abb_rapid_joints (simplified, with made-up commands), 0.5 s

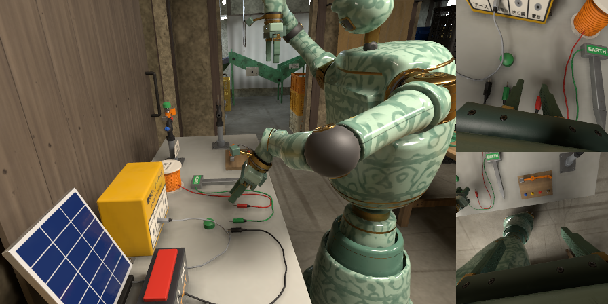R joints 165 59 -108 118 -97 140 -173, 308 -273 433, 0 0 -100, 0 -100 0, 110. L joints 91 31 -106 117 61 -84 113, 506 78 64, 57 -12 -82, -20 -98 1, 34. Torso joints 285. Base. Camera 571 813 499, -7 -93 -37, -100 9 -4
T_ROB_R: MoveAbsJ [165.0,59.4,-108.2,117.8,-96.5,140.2,-172.6], v10, fine, tool0;
T_ROB_R: g_MoveTo 110.0;
T_ROB_L: MoveAbsJ [91.0,31.1,-106.2,117.4,61.3,-84.2,113.5], v10, fine, tool0;
T_ROB_L: g_MoveTo 33.6;
Set_torso [285.4];
Set_base [0.0,0.0,0.0];

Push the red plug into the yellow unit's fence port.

T_ROB_R: MoveAbsJ [164.8,59.5,-108.2,118.0,-96.5,139.9,-172.3], v10, fine, tool0;
T_ROB_L: MoveAbsJ [88.6,27.8,-107.5,122.9,60.2,-91.9,122.5], v100, fine, tool0;
Set_torso [286.9];
Set_base [0.1,0.0,0.0];
